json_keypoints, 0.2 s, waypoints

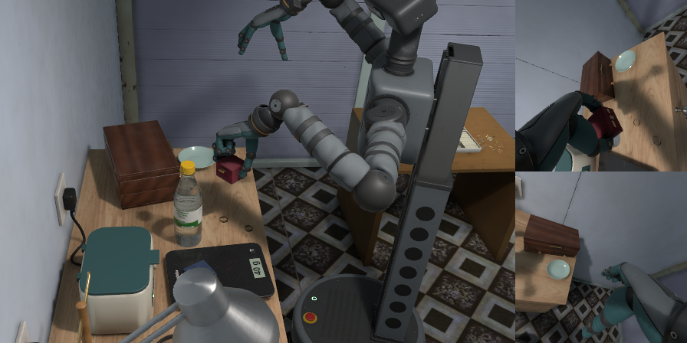R 406 -31 1105, 0 0 -100, 100 0 0, 96, tips 15 -12 123, 21 106 124, 4 106 125, -13 107 122, -28 104 102. L 388 321 968, 13 24 -96, -87 49 1, 47, tips 15 -16 124, 24 -78 125, 7 -78 125, -10 -43 56, -22 -41 51. Camera 122 1377 1712, 16 -81 -57, -97 -23 6
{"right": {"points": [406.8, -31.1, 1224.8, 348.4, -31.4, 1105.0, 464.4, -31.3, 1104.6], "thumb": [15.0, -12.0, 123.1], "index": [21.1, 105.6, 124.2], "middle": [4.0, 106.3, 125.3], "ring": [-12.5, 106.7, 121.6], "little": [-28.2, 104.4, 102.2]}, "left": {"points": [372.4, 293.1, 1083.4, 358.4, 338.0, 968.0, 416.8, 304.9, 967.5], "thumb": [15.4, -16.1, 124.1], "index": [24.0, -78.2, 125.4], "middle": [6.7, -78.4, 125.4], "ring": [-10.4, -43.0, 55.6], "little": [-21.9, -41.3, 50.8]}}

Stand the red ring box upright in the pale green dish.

{"right": {"points": [406.5, -31.3, 1224.8, 348.3, -31.4, 1104.9, 464.3, -31.3, 1104.6]}, "left": {"points": [400.9, 248.0, 1072.7, 393.3, 288.8, 957.0, 439.1, 262.9, 956.8], "thumb": [16.6, -31.0, 121.5], "index": [23.4, -70.2, 124.5], "middle": [6.4, -71.3, 124.1], "ring": [-10.6, -43.3, 55.4], "little": [-21.3, -40.8, 51.6]}}
